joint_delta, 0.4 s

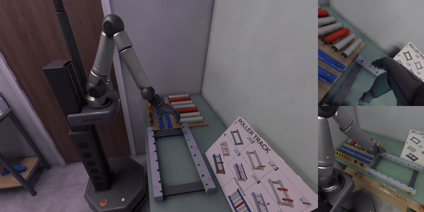R joints 8 27 -16 127 -66 -21 50, 462 -106 162, 0 0 -100, 100 0 0, 96, tips 15 -12 123, 21 106 124, 4 106 125, -13 107 122, -28 104 102. Torso joints 753. Base. Camera 325 -833 745, 9 83 -55, 99 -13 -3

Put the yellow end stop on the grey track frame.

R505487505499471508527500 T481 B500500500
